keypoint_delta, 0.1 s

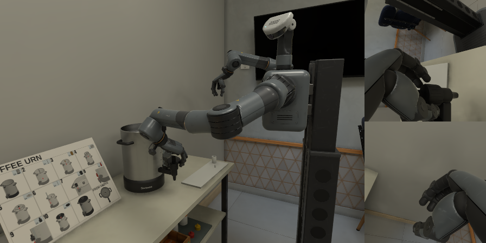R 222 142 1511, 0 100 1, -66 -1 75, 30, tips 16 23 124, 26 70 125, 6 70 125, -13 40 66. L -48 399 1016, -8 90 43, -98 0 -18, 42, tips 17 -16 124, 26 -75 124, 6 -75 125, -13 -42 58. Base. Camera 539, -1 20 98, 100 3 0

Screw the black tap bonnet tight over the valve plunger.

R501500500502499496496499503t500499500i500500500m500499500r500500499 L522499508465500461455501511t501501499i501497500m500497499r500501505 B500500500
